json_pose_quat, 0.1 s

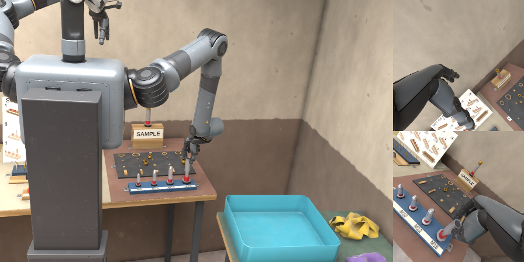R 413 -404 123, -1 8 -100, 93 37 2, 9, tips 16 29 123, 25 63 125, 6 45 64, -14 43 57. L 610 -21 573, 0 0 -100, -100 0 0, 96, tips 17 13 122, 29 -106 123, 6 -107 125, -18 -107 121. Camera -1084 -203 875, 92 -13 -38, -11 -99 9
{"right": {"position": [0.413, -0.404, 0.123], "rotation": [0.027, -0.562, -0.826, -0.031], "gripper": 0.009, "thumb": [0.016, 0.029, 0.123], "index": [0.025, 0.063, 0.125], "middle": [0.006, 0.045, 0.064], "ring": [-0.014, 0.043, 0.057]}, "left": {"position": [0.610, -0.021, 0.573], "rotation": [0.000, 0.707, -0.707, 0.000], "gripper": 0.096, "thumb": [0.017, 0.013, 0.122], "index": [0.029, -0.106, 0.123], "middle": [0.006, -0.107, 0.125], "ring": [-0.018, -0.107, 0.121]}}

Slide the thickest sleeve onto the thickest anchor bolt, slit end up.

{"right": {"position": [0.413, -0.404, 0.121], "gripper": 0.000, "thumb": [0.018, 0.037, 0.121], "index": [0.024, 0.055, 0.122], "ring": [-0.013, 0.043, 0.057]}, "left": {"position": [0.609, -0.021, 0.570]}}
